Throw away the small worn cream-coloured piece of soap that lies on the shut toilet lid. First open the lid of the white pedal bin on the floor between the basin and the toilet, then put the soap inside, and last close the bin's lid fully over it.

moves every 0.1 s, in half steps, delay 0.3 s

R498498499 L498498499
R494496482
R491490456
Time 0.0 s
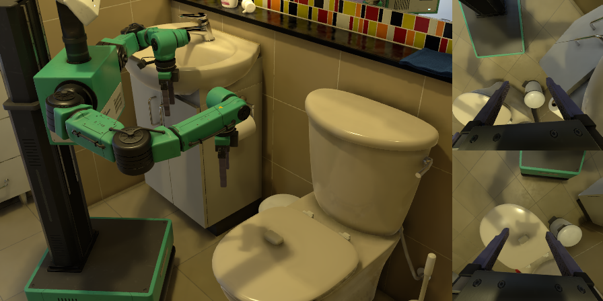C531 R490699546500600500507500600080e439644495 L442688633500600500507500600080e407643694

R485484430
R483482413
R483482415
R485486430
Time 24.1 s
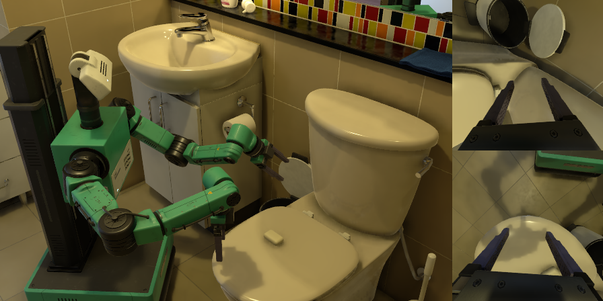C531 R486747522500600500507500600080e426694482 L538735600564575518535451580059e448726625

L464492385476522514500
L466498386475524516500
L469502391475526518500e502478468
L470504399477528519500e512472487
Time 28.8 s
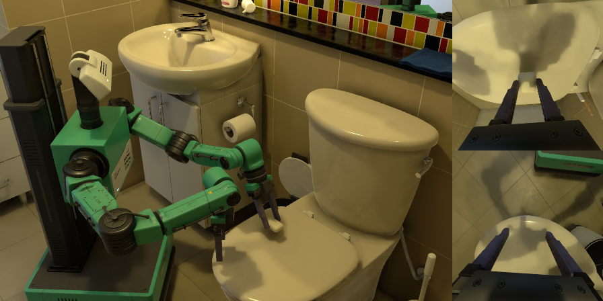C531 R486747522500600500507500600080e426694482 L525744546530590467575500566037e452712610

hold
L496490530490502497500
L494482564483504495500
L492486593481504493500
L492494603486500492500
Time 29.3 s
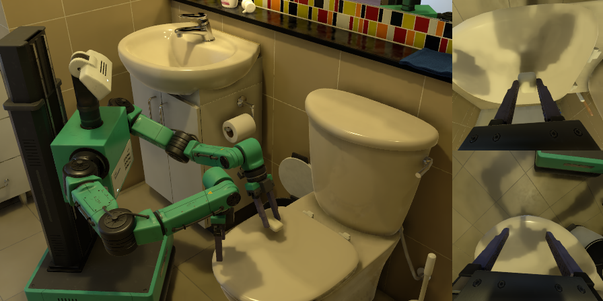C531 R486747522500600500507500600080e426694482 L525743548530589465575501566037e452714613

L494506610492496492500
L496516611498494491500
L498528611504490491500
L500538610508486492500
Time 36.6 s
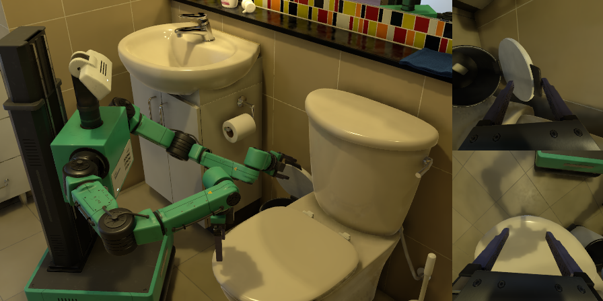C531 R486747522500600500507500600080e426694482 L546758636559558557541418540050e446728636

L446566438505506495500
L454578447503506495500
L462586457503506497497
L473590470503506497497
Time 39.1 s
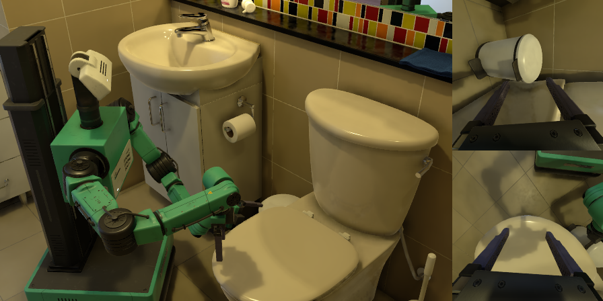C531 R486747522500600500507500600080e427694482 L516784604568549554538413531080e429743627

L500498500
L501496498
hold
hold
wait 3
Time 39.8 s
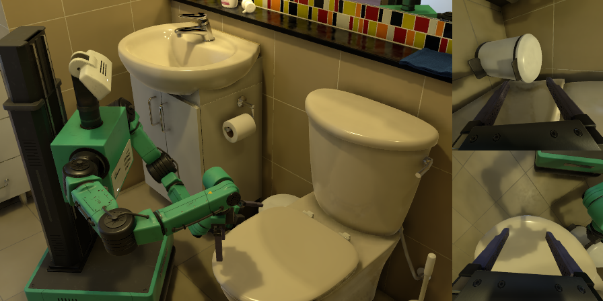C531 R486747522500600500507500600080e426694482 L516783604568549554538413531080e430743627

hold
hold
hold
hold
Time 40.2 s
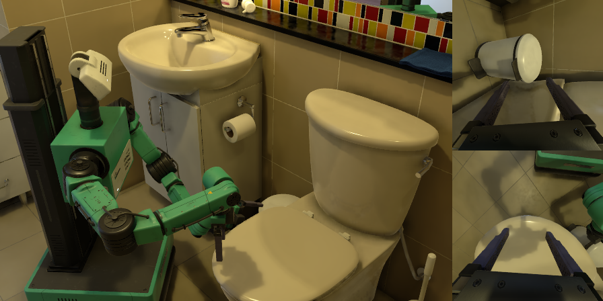C531 R486747522500600500507500600080e426694482 L516783604568549554538413531080e430743627

hold
hold
hold
hold
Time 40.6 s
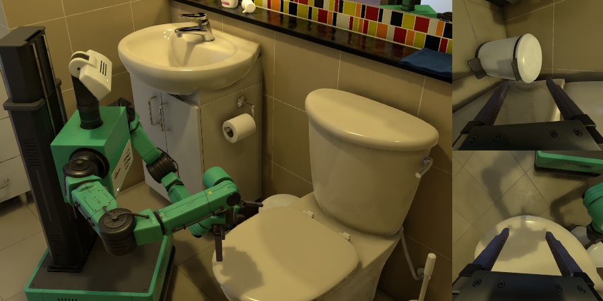C531 R486747522500600500507500600080e426694482 L516783604568549554538413531080e430743627

done
